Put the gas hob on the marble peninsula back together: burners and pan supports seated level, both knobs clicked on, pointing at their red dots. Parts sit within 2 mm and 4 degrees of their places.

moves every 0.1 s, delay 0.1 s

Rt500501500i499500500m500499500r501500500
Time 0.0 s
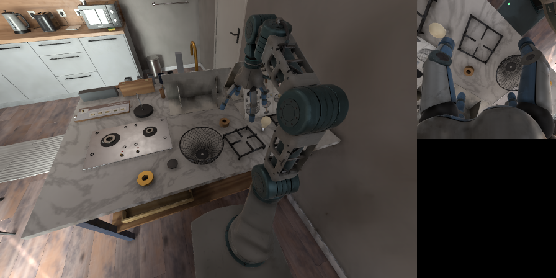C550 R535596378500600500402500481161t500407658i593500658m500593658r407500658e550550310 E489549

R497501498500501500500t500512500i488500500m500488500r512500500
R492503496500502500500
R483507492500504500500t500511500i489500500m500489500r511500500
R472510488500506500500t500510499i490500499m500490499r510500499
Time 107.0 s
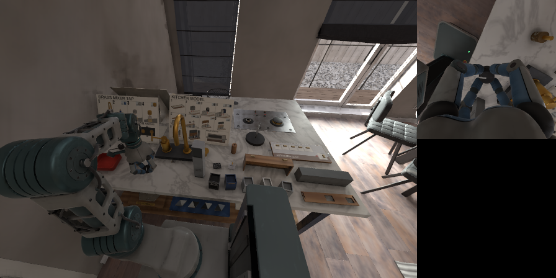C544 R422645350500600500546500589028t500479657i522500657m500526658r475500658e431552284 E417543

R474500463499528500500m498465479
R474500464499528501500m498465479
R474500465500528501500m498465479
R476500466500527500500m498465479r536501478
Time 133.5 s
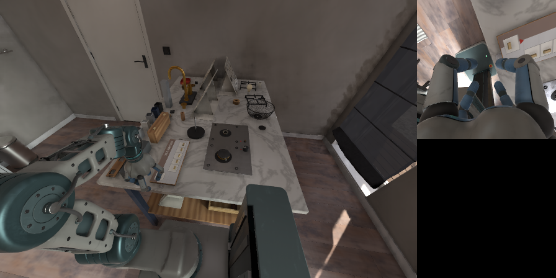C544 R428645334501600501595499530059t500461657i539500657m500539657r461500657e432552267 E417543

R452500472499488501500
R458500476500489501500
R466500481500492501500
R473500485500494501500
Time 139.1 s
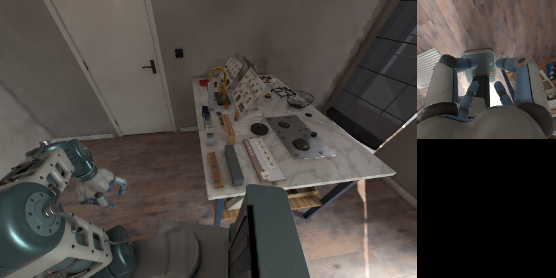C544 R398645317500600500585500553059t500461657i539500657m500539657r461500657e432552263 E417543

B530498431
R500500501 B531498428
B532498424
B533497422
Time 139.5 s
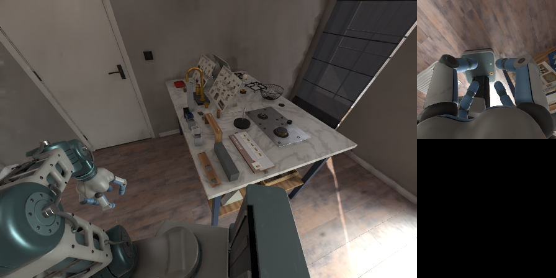C544 R398645317500600500585500553059t500461657i539500657m500539657r461500657e432552263 E417543

B534497420
B535497421
B535497421
B534497420
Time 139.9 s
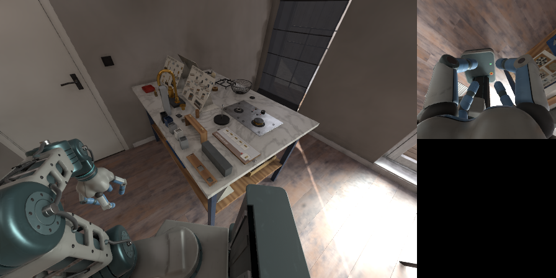C544 R398645317500600500585500553059t500461657i539500657m500539657r461500657e434552261 E417543

B534497420
B534497422
B533497424
B532497426
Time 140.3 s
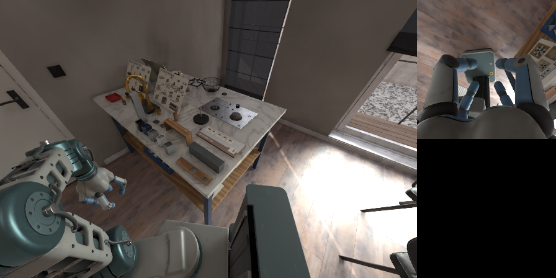C544 R398645317500600500585500553059t500461657i539500657m500539657r461500657e434552261 E417543

R501500500 B531497429
B529498432
B528498436
B526498439
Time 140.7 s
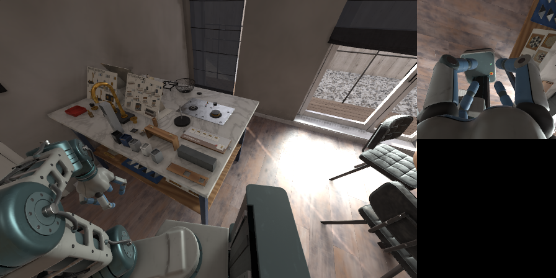C544 R398645317500600500585500553059t500461657i539500657m500539657r461500657e434552261 E417543

B524498444
B522498450
B519498455
B517499461
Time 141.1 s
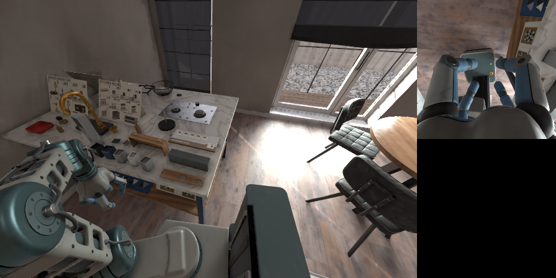C544 R398645317500600500585500553059t500461657i539500657m500539657r461500657e433552262 E417543

B514499466
B512499471
R500500499 B509499477
B506499485
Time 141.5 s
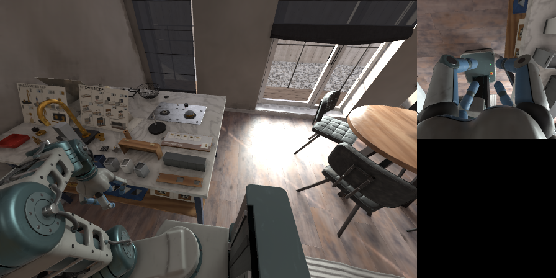C544 R398645317500600500585500553059t500461657i539500657m500539657r461500657e434552261 E417543

B503499491
hold
hold
hold
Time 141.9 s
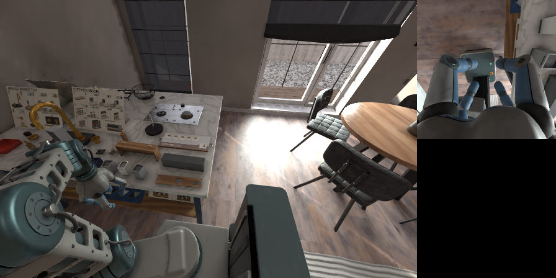C544 R398645317500600500585500553059t500461657i539500657m500539657r461500657e434552261 E417543

B501500500
B504500501
B509500501
B514500501
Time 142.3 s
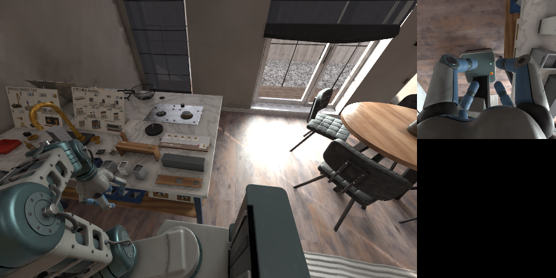C544 R398645317500600500585500553059t500461657i539500657m500539657r461500657e433552261 E417543

B518500502
B522500503
B527500504
B532500504
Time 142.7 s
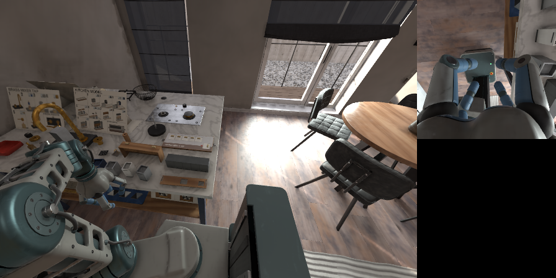C544 R398645317500600500585500553059t500461657i539500657m500539657r461500657e434552261 E417543

B537501504
B541501504
B544501502
B547501501
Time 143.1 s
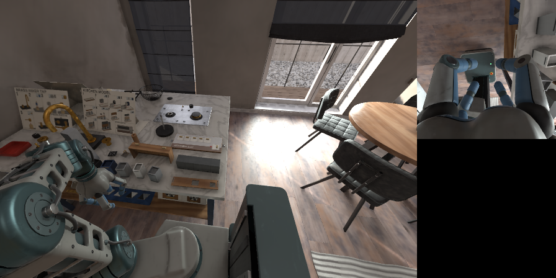C544 R398645317500600500585500553059t500461657i539500657m500539657r461500657e431552261 E417543

B551501501
B555501500
B558501499
B561501498
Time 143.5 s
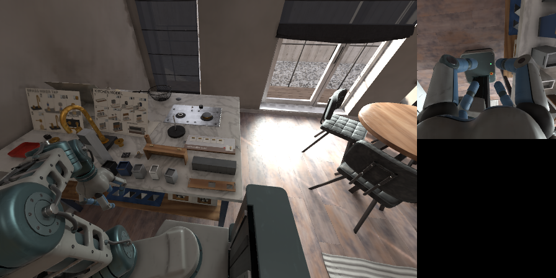C544 R398645317500600500585500553059t500461657i539500657m500539657r461500657e431552261 E417543

B563501497
B565500497
B567500496
B569500498
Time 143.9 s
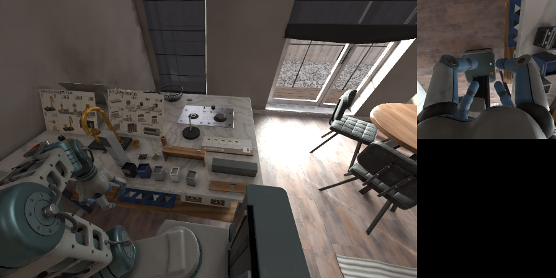C544 R398645317500600500585500553059t500461657i539500657m500539657r461500657e434552261 E417543

B570500498
B571500498
B572500498
B573500498
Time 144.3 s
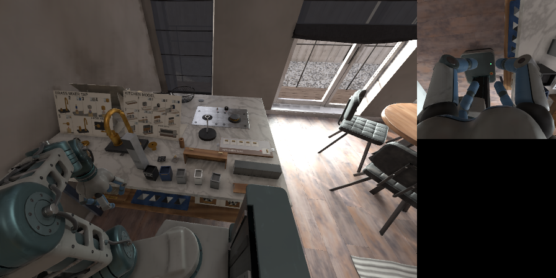C544 R398645317500600500585500553059t500461657i539500657m500539657r461500657e434552261 E417543

B573500498
B572500498
B571500498
B571500498
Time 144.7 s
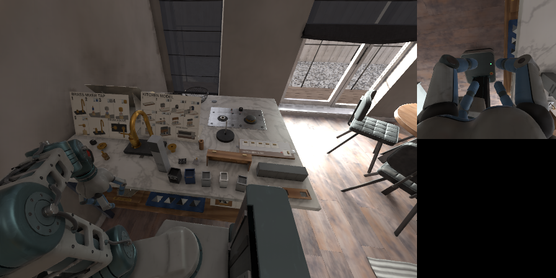C544 R398645317500600500585500553059t500461657i539500657m500539657r461500657e430552262 E417543

B570500498
B568500498
B566500498
B564500498
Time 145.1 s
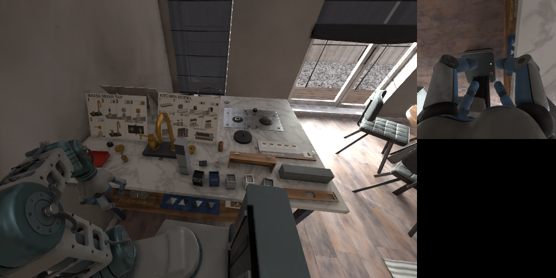C544 R398645317500600500585500553059t500461657i539500657m500539657r461500657e434552261 E417543

B561500498
B559500499
B556500499
B553500499
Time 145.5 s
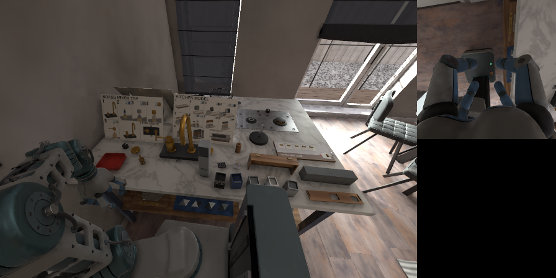C544 R398645317500600500585500553059t500461657i539500657m500539657r461500657e431552261 E417543

B549500499
B546500499
B542500499
B538500499
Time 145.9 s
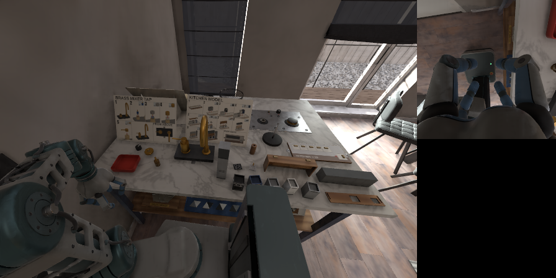C544 R398645317500600500585500553059t500461657i539500657m500539657r461500657e432552261 E417543

B533500499
B529500499
B525500499
B521500499
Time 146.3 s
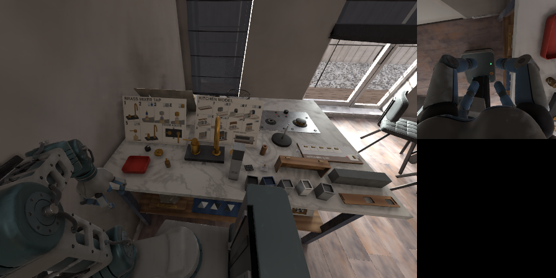C544 R398645317500600500585500553059t500461657i539500657m500539657r461500657e433552261 E417543

B516500500
B511500500
B506500500
hold
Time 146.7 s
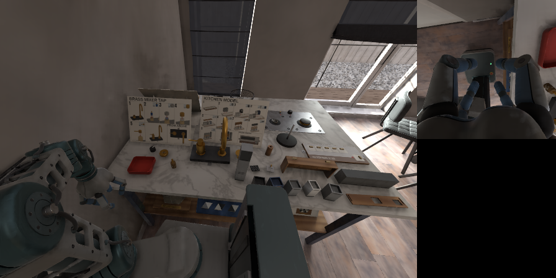C544 R398645317500600500585500553059t500461657i539500657m500539657r461500657e434552261 E417543

hold
R501500506
R502501515
R503502529
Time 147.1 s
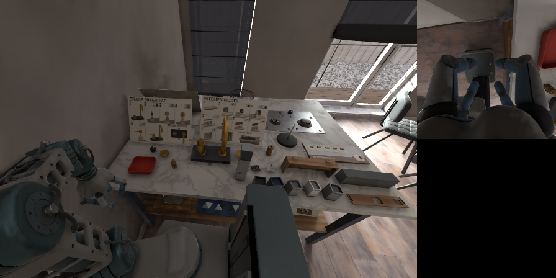C544 R398645319500600500585500553059t500461657i539500657m500539657r461500657e433552263 E417543

R505503541
R506504553
R507504561
R507504564
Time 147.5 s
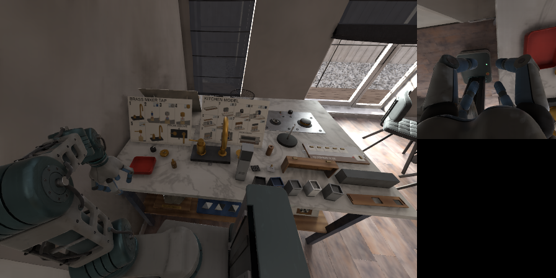C544 R400647338500600500585500553059t500461657i539500657m500539657r461500657e427553282 E417543

R508504565
R508504565
R508504565
R508505565
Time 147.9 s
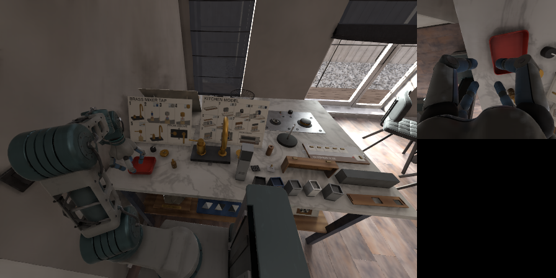C544 R403648363500600499585500553059t500461657i539500657m500539657r461500657e425556300 E417543

R507505565
R507504562
R507503558
R506503549
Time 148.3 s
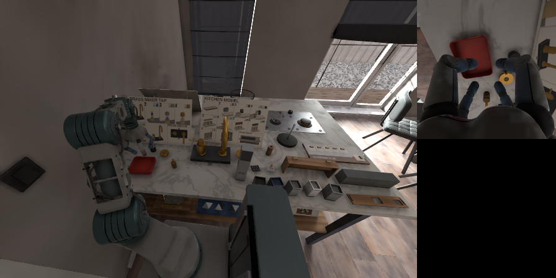C544 R407650393500600499585500553059t500461657i539500657m500539657r461500657e425566330 E417543

R504504539
R502508527
R501512516
R500513507
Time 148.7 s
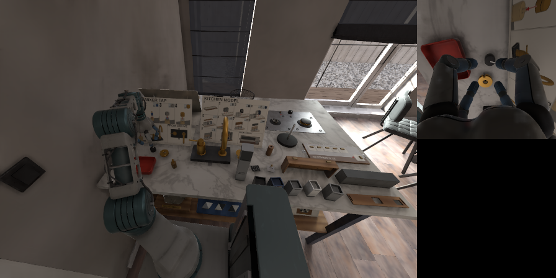C544 R408653409500600499585500553059t500461657i539500657m500539657r461500657e426573342 E417543

R500510502
R500505500
hold
hold
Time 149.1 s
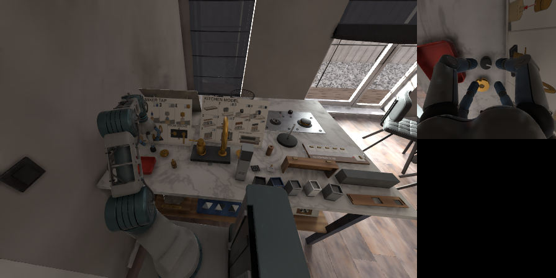C544 R408657410500600500585500553059t500461657i539500657m500539657r461500657e426574343 E417543

hold
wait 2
R499505499
R499511499
R499519499
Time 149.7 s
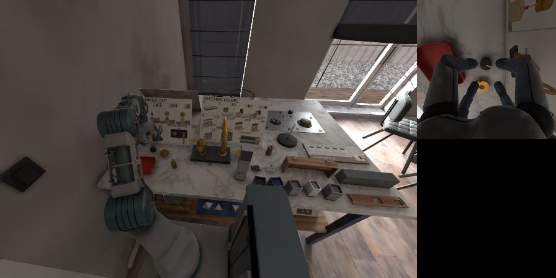C544 R408658410500600500585500553059t500461657i539500657m500539657r461500657e426574343 E417543

R499525500
R499525500
R500521499
R500514499
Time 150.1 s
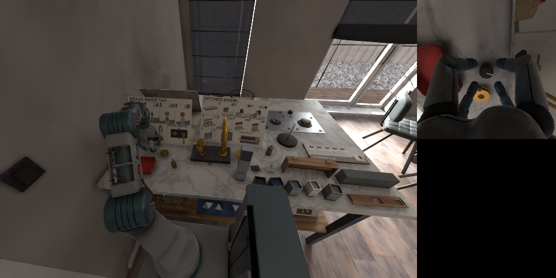C544 R408668410500600500585500553059t500461657i539500657m500539657r461500657e425577345 E417543

R500509500
hold
R500501500
hold
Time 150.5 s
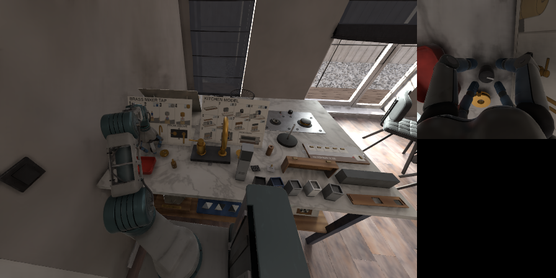C544 R408672410500600500585500553059t500461657i539500657m500539657r461500657e425578346 E417543

hold
Rt500511500i488500500m500488500r512500500
hold
Rt500512500i488500500m500488500r512500500
Rt500512500i488500500m500487500r512500500
Rt500512500i488500500m500488500r512500500
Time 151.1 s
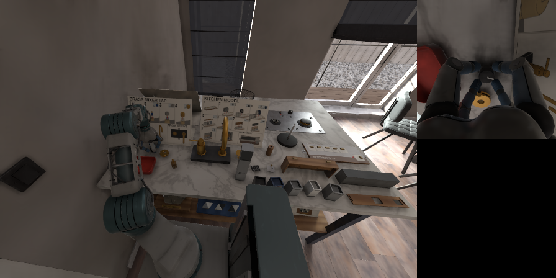C544 R408672410500600500585500553036t500473657i528500657m500528658r473500658e425578345 E417543

Rt500507500i491500500m500494500r506500500
Rt500508495i488500494m500487493r513500493
Rt500516490i475500485m500474484r525500484
Rt500522486i466500477m500465477r535500477
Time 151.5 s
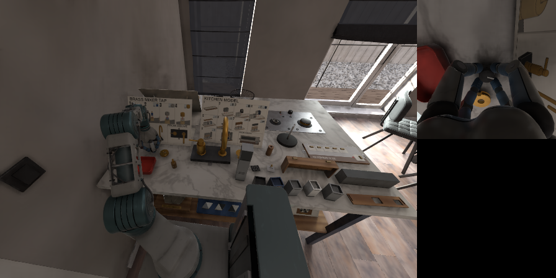C544 R408671410500600500585500553030t500476658i524500659m500525659r476500659e425578345 E417543

Ri467500479r533500479
Rm500467479
hold
hold
R500494500
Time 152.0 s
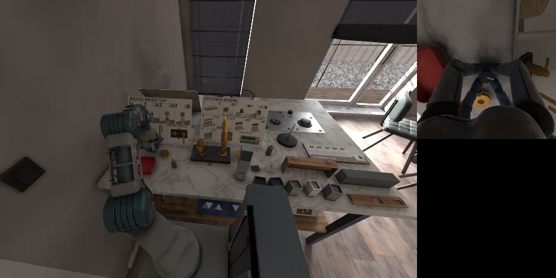C544 R408672410500600500585500553028t500477657i523500658m500524658r476500657e425578345 E417543

R500487500
R500474500
R500464498500499500500
R499457491500495500500
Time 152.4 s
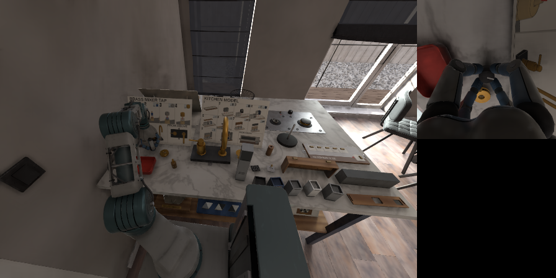C544 R408663410500600500585500553028t500477657i523500658m500524658r476500657e425574343 E417543

R498456483499490500500
R497464474499484500500
R496476466500478500500
R496488459500475499500
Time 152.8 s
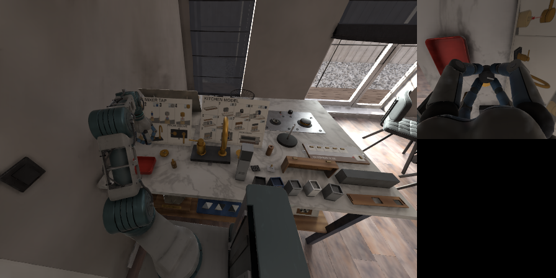C544 R407647401499600500573500568028t500477657i523500658m500524658r476500657e426565331 E417543

R495495456499474499500
R495499456499473499500
R495500457499472500500
R496500456499473500500
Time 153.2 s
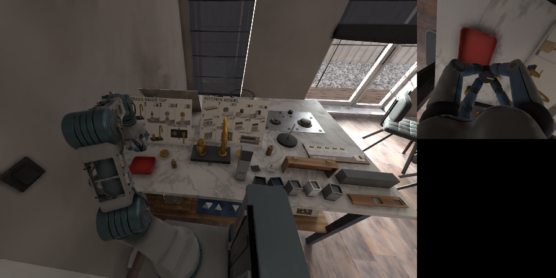C544 R405645385500600501545499589028t500477657i523500658m500524658r476500657e426559318 E417543

R495500456499473500500
R495500456500473499500
R495500456500473499500
R495500457499473499500e502495464
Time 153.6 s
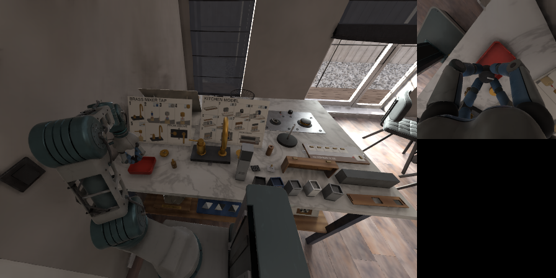C544 R403645363500600501500499600028t500477657i523500658m500524658r476500657e428554298 E417543

R496500457499473500500t500520489i468500479e503496464
R495499456499473500500
R495499456499473499500
R495500457499474499500
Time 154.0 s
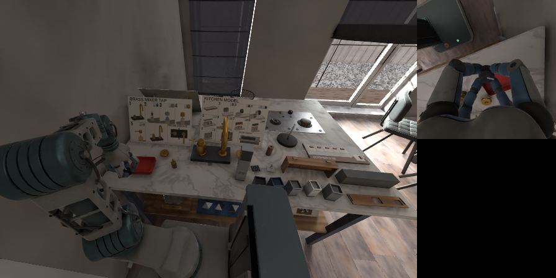C544 R401645344499600501459499591028t500477657i523500657m500524658r476500657e430552282 E417543

R495500458499474500500
R496500460500475500500
R496500464500478500500
R496500471499482499500
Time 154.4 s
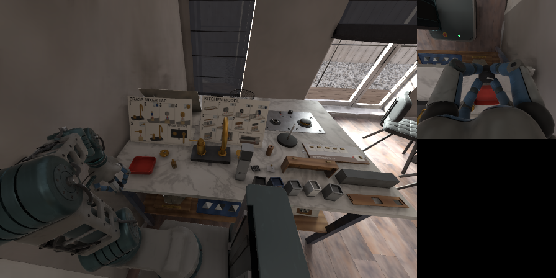C544 R399645328499600501431499572028t500477656i523500657m500524658r476500657e434552271 E417543

R498500478499486499500
R499500485499491500500
R499499490499495500500
hold
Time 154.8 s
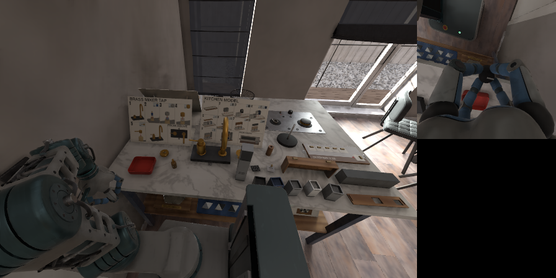C544 R398645318500600500417500556028t500477656i523500657m500524658r476500657e438553264 E417543

R500500500500499500500
hold
R500500500
hold
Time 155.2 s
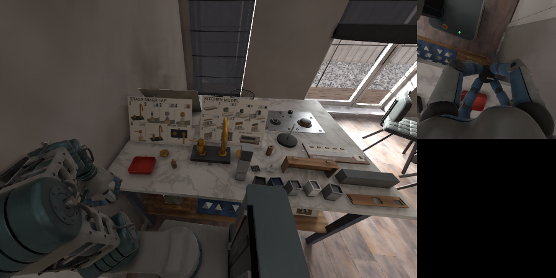C544 R398645317500600500415500553028t500477656i523500657m500524658r476500657e438553263 E417543

B498500500
B494500500
B488500500
B483500500
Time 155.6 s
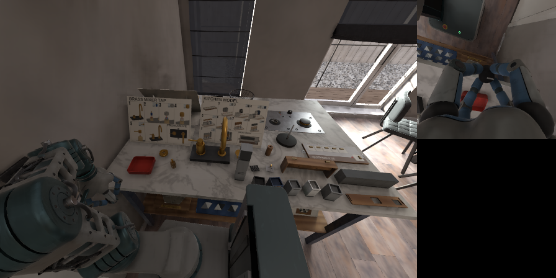C544 R398645317500600500416500553028t500477656i523500657m500524658r476500657e439553263 E417543

B479500501
B475500501
B470500501
B465500501
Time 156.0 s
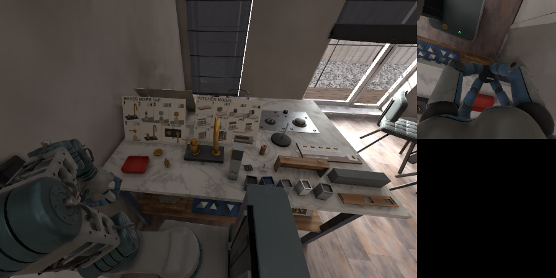C544 R398645317500600500416500554028t500477656i523500657m500524658r476500657e439553263 E417543

Rt500519490m499466478 B461500501
B457500501
B454500501
B450500501
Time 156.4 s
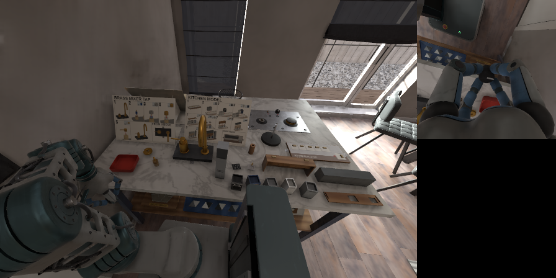C544 R398645317500600500416500554028t500477657i523500657m500524657r476500657e438553263 E417543

B446500501
B443500501
B441500501
B438500501
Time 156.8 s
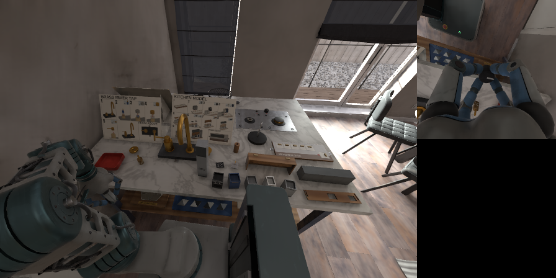C544 R398645317500600500416500554028t500477657i523500657m500524657r476500657e438553263 E417543

B436500501
B434500502
B432500502
B430500502
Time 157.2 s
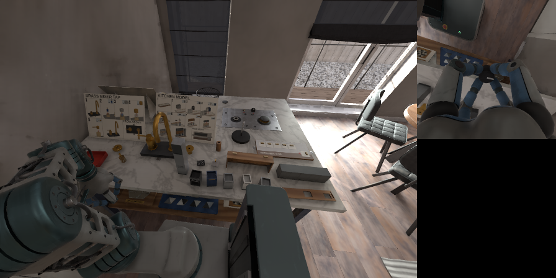C544 R398645317500600500416500554028t500477657i523500657m500524657r476500657e435553264 E417543

B429500501
B428500501
B427500502
B427500502
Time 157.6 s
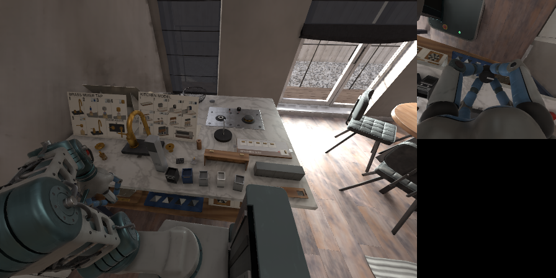C544 R398645317500600500416500554028t500477657i523500657m500524657r476500657e439553263 E417543

B428500502
B429500501
B429500501
B430500502
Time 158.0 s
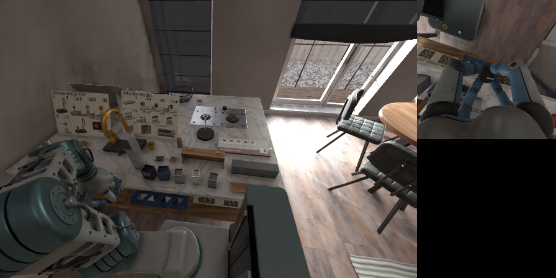C544 R398645317500600500416500554028t500477657i523500657m500524657r476500657e439553263 E417543

B431500502
B433500502
B435500501
B437500501
